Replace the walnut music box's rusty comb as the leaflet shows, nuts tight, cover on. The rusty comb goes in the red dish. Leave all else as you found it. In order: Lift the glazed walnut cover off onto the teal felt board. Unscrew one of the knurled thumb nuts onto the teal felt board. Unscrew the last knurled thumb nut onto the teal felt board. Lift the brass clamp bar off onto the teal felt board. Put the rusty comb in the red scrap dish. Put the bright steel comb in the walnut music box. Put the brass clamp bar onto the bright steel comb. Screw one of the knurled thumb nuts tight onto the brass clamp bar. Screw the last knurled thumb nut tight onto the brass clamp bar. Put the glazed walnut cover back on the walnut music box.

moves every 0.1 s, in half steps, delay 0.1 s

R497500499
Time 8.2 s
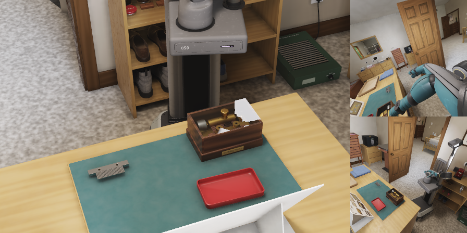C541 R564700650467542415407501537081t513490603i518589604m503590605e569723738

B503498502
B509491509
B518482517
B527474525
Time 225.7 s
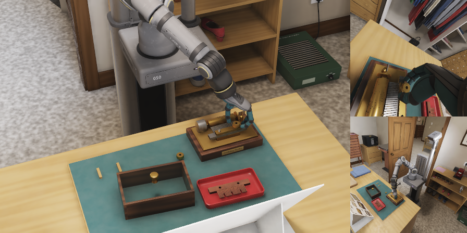C541 R538783573484599501598516487029t512519604i520560606m505560605e465703621

R496502499504344498500
R496504501504344499500
R496506502504346499500t500501500i500498500
R496504502504360501500t500505500i500494500m500495500
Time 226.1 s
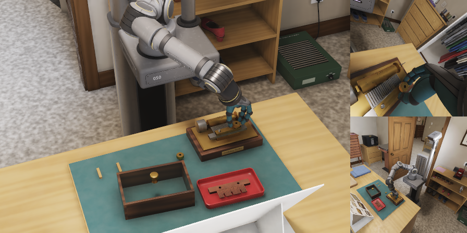C541 R538782572490599490575515564029t512519604i520560606m505560605e469719611

R496502502504382501500i500494500
R496500502504416501500m500495500
Rt500499500m500499500
R498500500502478502500t501509498i499493498m500495498
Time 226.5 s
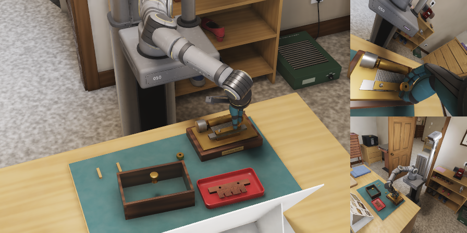C541 R538783572499599487515513598019t512523604i520555606m505556605e485726609

R498498500t502521493i498488496m499490496
Rt504530487i497484493m499486493
Rt503526488i498485494
Rt502524490i498486495m500487494
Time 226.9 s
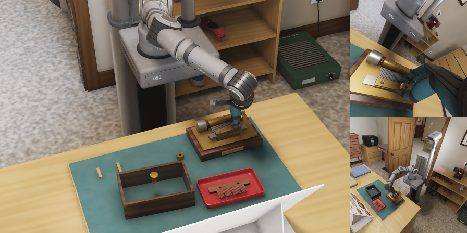C541 R537783572499599487509513599013t513527603i520552605m505554604e486727609

R502498500500514500500t502522491i498488496m500488495
R504498499500538500500t501519492i497490497m500490496e472498500
R504498499498572500500t501516494i498492497m500492497
R504498499498608500500t500511496i499494498m500494498
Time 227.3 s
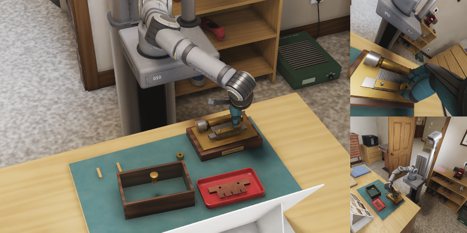C541 R538783572497599488519513597014t513527604i520552605m505554604e485727609

R504498499500634498500t499508498i499495499m500495499
R504498498500650498500t499506498m500496499e392444526
R502498498502654498500t499506499i498496499
R502500498502654498500t499505499m500497499
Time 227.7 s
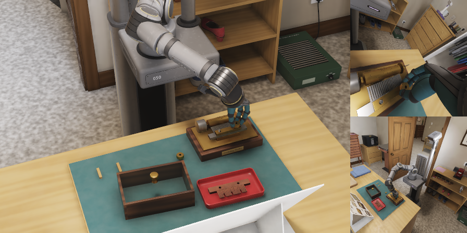C541 R538783573488599492582514555016t513525604i521553606m505555605e468718612

R499500496499650496500i499496499
R499500496499644496500
R498500496499636496500
R498500496500628498500i499498499
